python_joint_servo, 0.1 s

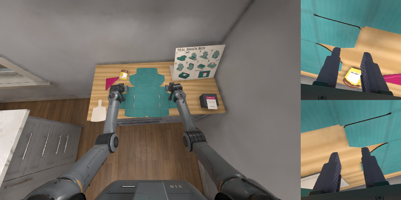R joints 24 -3 -5 57 -4 -51 10, 661 -167 49, 50 10 -86, -1 99 10, 35. L joints 22 -5 8 60 -2 -52 -3, 654 228 49, 50 -8 -86, -2 99 -10, 35. Torso joints 628. Base. Head 0 69. Camera 216 0 876, 36 0 -93, 0 -100 0
right.servo_j([0.424, -0.048, -0.088, 0.988, -0.062, -0.883, 0.171])
right.gripper.move(0.035)
left.servo_j([0.388, -0.080, 0.138, 1.053, -0.038, -0.913, -0.051])
left.gripper.move(0.035)
torso.move(0.628)
base.move(0.000, 0.000, 0.000)
head.move(-0.001, 1.199)

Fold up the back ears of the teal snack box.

right.servo_j([0.426, -0.049, -0.090, 0.980, -0.060, -0.876, 0.170])
left.servo_j([0.389, -0.080, 0.136, 1.046, -0.036, -0.906, -0.051])
